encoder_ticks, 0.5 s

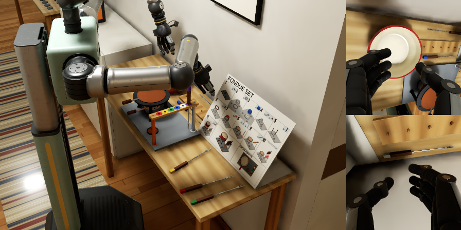R joints 92 11 -92 90 -73 -24 59, 627 50 141, 46 17 -87, -28 96 4, 26, tips 0 -26 145, 23 18 146, 0 18 147, -23 18 147. L joints 131 79 -122 118 -73 12 -119, 490 362 203, 25 -24 -94, 31 -90 31, 42, tips 0 31 145, 23 -29 147, 0 -29 147, -23 -30 147. Torso joints 723. Base. Camera 207 -1468 1135, 13 80 -59, 99 -16 -1
3091,2177,1004,3070,1223,1780,2724,26,0,-26,145,23,18,146,0,18,147,-23,18,147,3543,2949,657,3389,1212,2188,693,42,0,31,145,23,-29,147,0,-29,147,-23,-30,147,723,0,0,2048

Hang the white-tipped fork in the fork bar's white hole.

3076,2109,979,2905,1212,1885,3186,20,0,-20,144,23,16,146,0,16,146,-23,16,146,3546,2950,646,3389,1219,2185,692,42,0,32,145,23,-29,147,0,-28,147,-23,-30,147,727,0,0,2048
